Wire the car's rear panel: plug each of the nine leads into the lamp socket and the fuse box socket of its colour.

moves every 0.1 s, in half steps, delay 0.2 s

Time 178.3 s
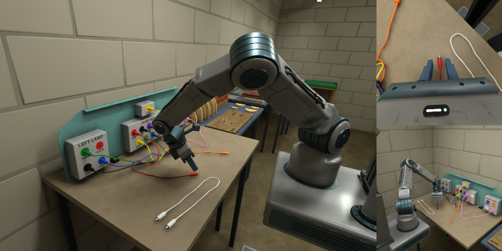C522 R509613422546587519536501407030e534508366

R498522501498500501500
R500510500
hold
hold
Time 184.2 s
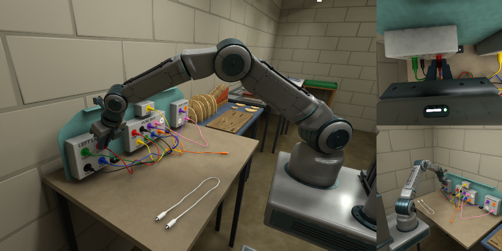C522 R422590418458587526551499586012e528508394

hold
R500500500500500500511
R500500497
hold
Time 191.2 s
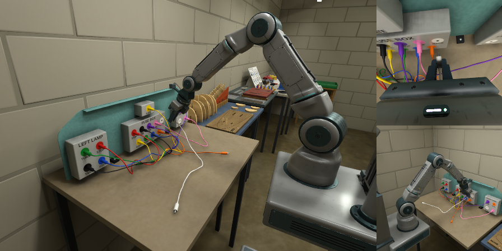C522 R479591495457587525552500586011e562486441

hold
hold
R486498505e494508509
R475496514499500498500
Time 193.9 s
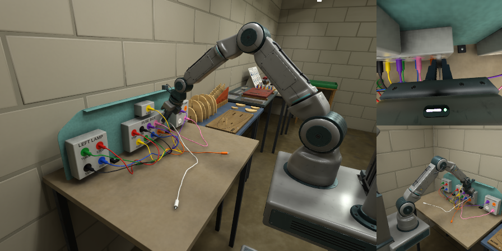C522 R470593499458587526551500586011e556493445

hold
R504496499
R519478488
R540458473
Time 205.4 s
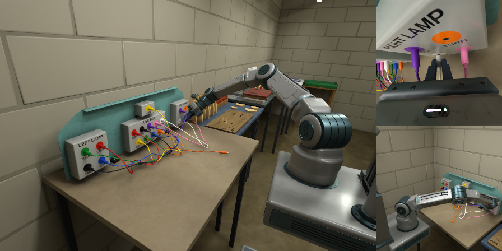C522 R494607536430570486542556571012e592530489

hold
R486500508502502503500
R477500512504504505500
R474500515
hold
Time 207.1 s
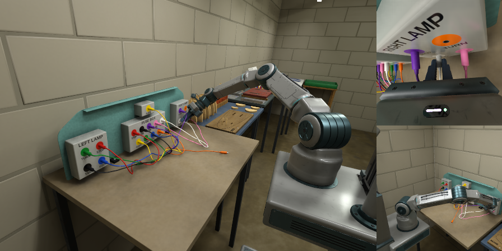C522 R493607537429569487542556571012e592530489

hold
hold
R512492493
R538480487
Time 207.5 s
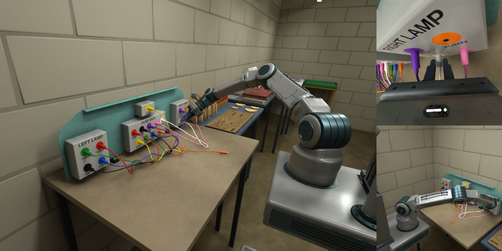C522 R493607536429569487542556571017e593530489

R562472476500508500500
R578472461503522498500
R576478448506538495500
R566484445508554491500
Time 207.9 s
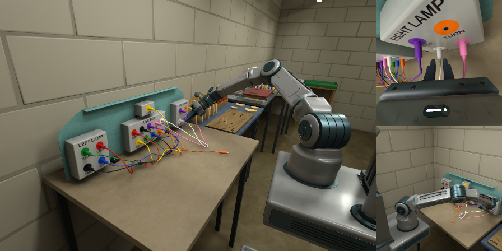C522 R500604534429569489543556571017e599524488

R554494449509564488513
R547498452506568485500
R544498455506568485500
R540498457504568485500
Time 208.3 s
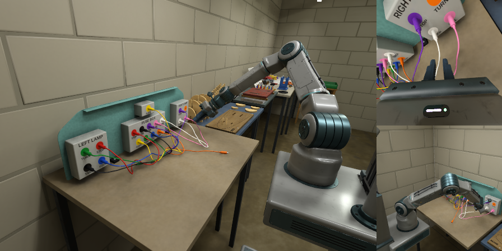C522 R513601524433573516568550554025e610503477

R539498458504568485500
R534498459502568483500
R533496460501568484500e384458395
R531496462498566484500e403476410
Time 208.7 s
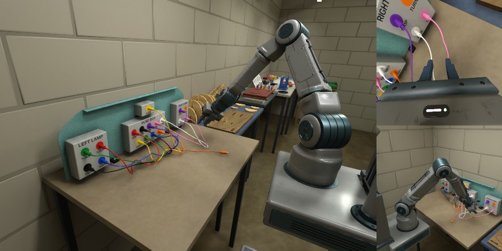C522 R522601515455577545589541518030e594486460

R531498462496566485500e429490436
R529500458495566484500e450502463
R526502455494568485500
R527504452490568487500
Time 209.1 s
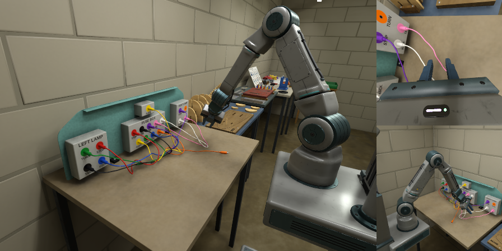C522 R528600507487581558591532475030e576480443

R525502454489568488500
R527502452487568490500
R526504451487568490500
R527504450487568492500
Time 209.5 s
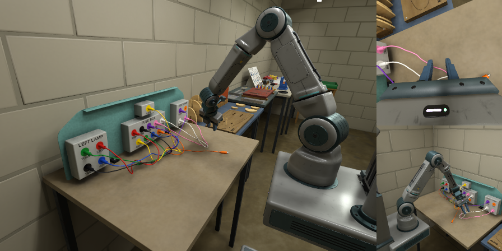C522 R534600498521583551572522434030e570482441

R528504447486568495500
R531504444486568495500
R533506440486568498500
R531510434484570499500
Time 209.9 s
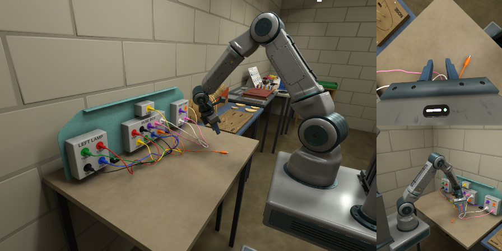C522 R540601488544586527535512407030e567485444

R526516435487560500500
R516528445490540500500
R507530462496520501500e502510516
R503518480498508501500e502506513
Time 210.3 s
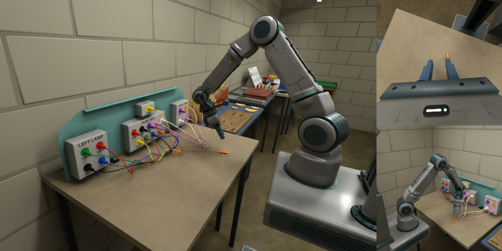C522 R545603475550586497489502401030e568487448

hold
hold
hold
R501528502500494500500
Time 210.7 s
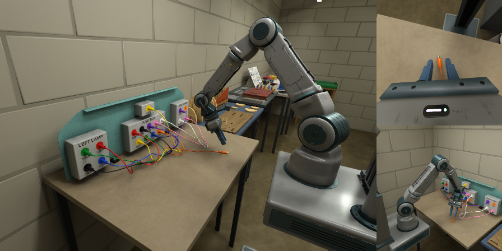C522 R546606470549587490480500402030e568488450

R501554502500488500500
R502564499500490500500
R500552500500494500500
R502538499
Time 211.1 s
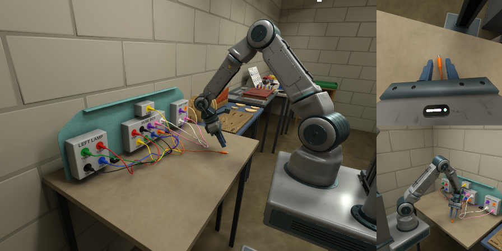C522 R547612470549587492484500401030e566491452

R500528500
R500516500
R500506500
hold
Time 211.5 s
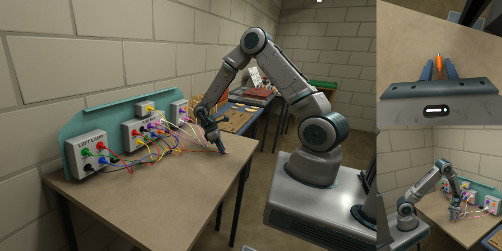C522 R547620470550586493486500401030e562496455

R500502500500500500470
hold
hold
hold
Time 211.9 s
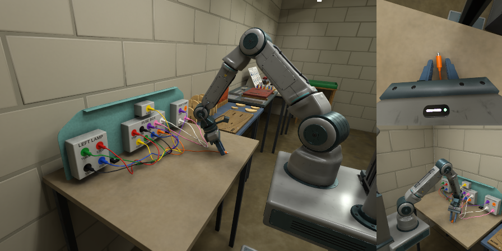C522 R546621470550587494486500401016e561496455

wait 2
R499474508498492501500
R494444519498482501500
R492418536500460500500
R488410544500440500500
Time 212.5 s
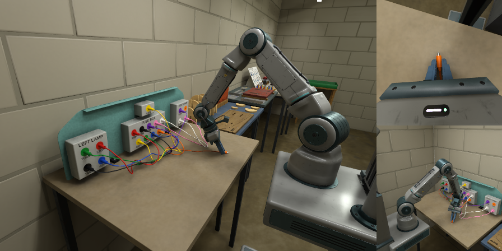C522 R546619471550587494488500401012e562496455

R487414550500428500500
R486422551500426500500
R484436555500428500500
R477450560500428500500
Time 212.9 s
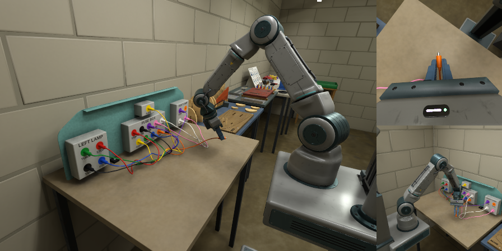C522 R544602479548587512524500403012e569486447

R476470565500426500500
R474484569500426500500
R473490570500426500500
R470492570501426502500
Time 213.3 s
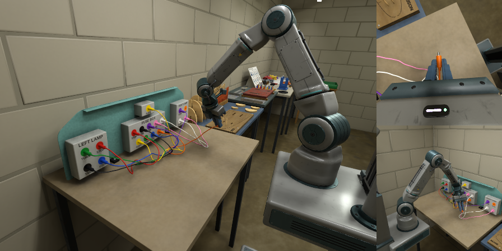C522 R540592490536587534568500427012e576480443

R470492567501426502500
R470492567500426503500
R472492569498426501500
R472492569500426500500
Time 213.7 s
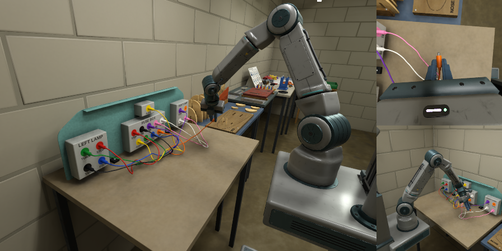C522 R535590504515587548595500470012e581479444

R470490570500426500500
R467492570498426501500
R466494575498426501500
R464494579500426503500
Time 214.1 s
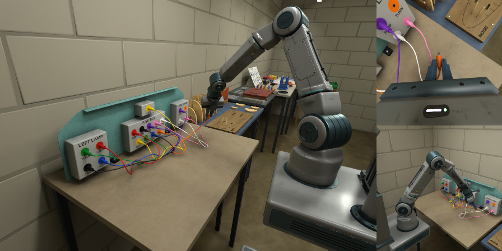C522 R529588518490587549598499521012e589480451

R458492584500426503500
R456492585500430503500
R460498573501448502500
R464504552501470502500e514592562
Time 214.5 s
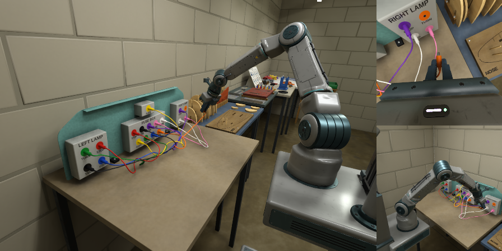C522 R522587533467587537575500566012e604493469

R462506536500482500500e505596554
R462506533500484500500e512634563
R465512524e507626552
R463518500e490574527
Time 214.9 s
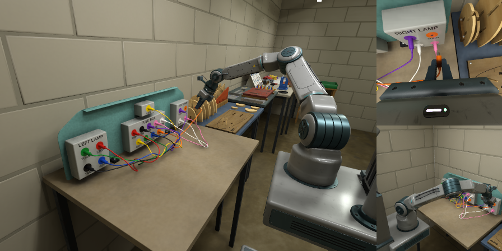C522 R514587545458587527555500584012e610514483

R467514482
R479508486
hold
R500500500
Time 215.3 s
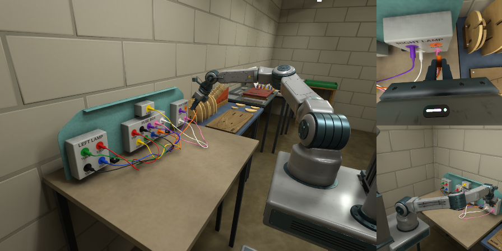C522 R507590547457587525551500586012e609530490

hold
hold
hold
hold
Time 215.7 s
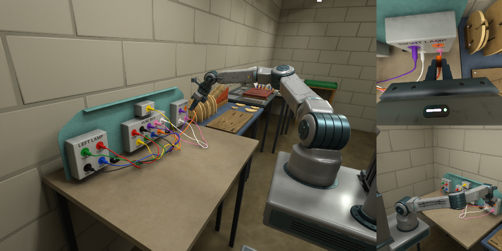C522 R507590546457587525551500586012e609530490

hold
R495500504
R487502510
R482502513
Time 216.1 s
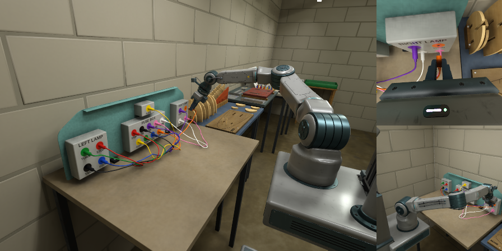C522 R507590546457587525551500586012e609530490

R480500513
R483498510
R482500509501500502500
R483500510
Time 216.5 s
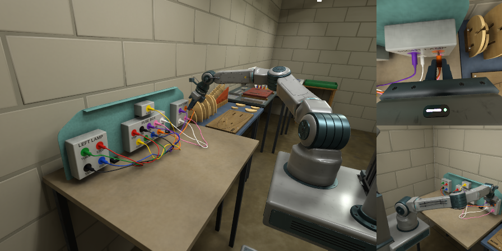C522 R503590549457587525551500586012e605532491

R481500512502500503500
hold
R486500511
R484500509
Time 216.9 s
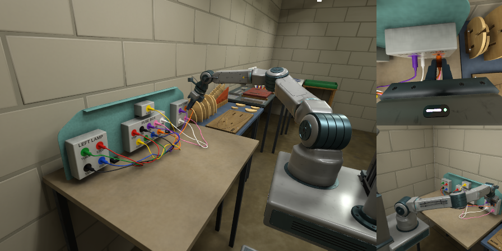C522 R502590549458587525551501586012e602533491

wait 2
R477500512505500506500e494516505
R472500516e489526506
R474500515e491524504
hold
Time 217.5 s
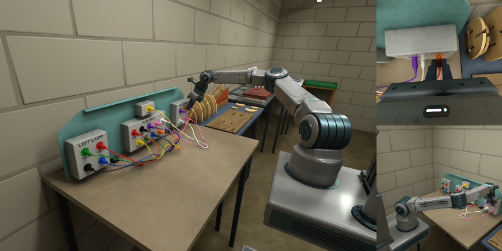C522 R501591550458587525551500586012e602534491

hold
hold
R489498506504500505500
R500498500502500503500
R503498500
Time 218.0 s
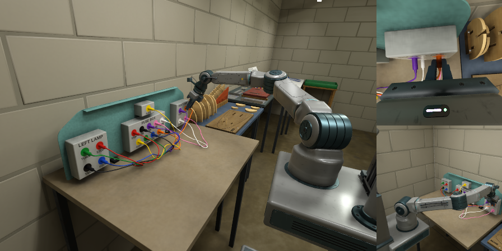C522 R501591550458587525551501586012e601536492

R502498499
R499498498501498502500
R499498498
R502498499
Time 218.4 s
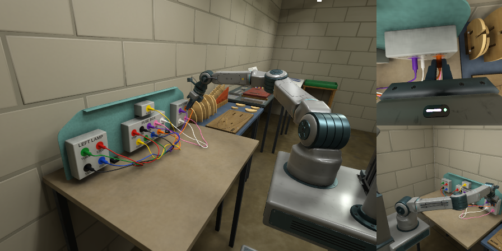C522 R501591550457587525552500586012e602536492

hold
R502498499500500500511
hold
hold
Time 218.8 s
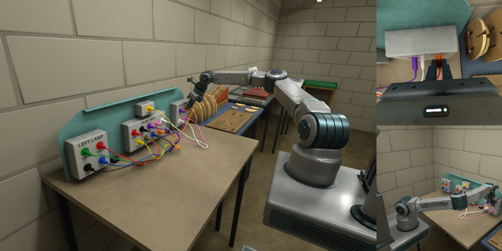C522 R501591550457587525551500586012e603536492

hold
R510490493
R528470481
R556452468
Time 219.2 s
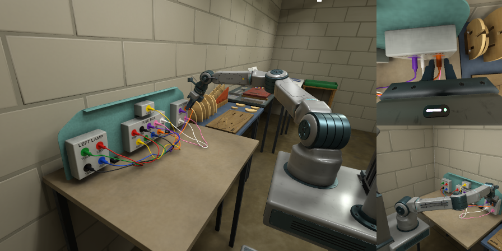C522 R501590550457587526551500586023e603535491

R579450456
R587462440
R584474425
R568484407
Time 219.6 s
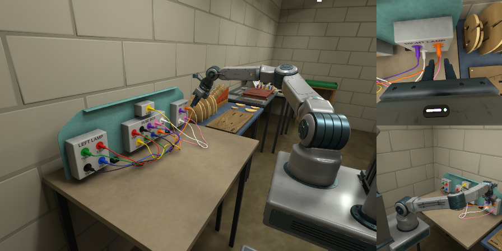C522 R511583544457587526551500586023e614528489

R545488394
R524492385
R507494382
R496496381
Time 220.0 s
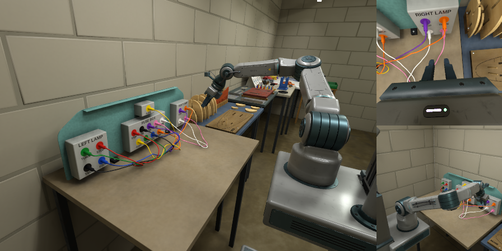C522 R524579527457586526552500586023e632518482

R488496381
R485496394
R487496412
R491500442e490482490
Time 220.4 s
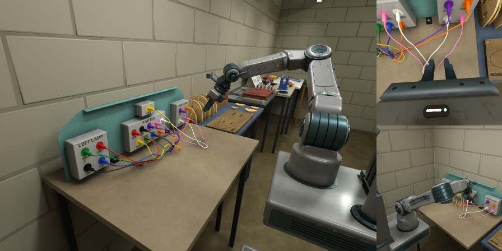C522 R524578503457587526551500586023e634507475

R496500471
hold
hold
hold
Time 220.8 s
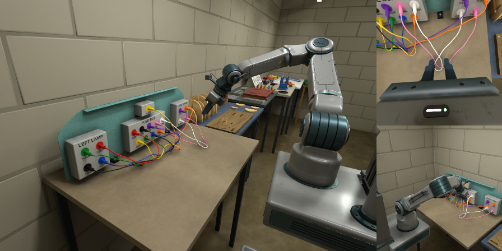C522 R522578490457587526551500586023e631502472

hold
hold
hold
hold
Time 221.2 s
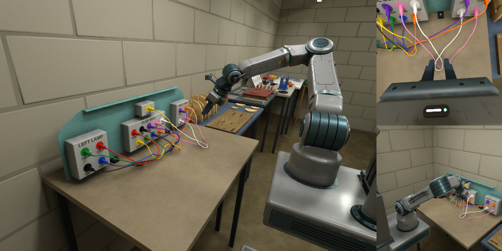C522 R522578490457587525551500586023e631502472

hold
hold
hold
hold
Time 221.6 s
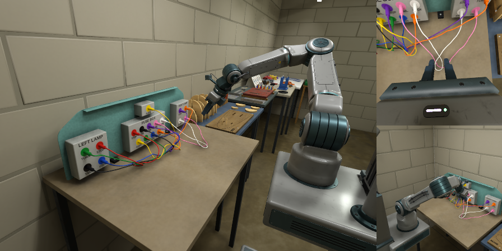C522 R522578490457587525551500586023e631502472

done
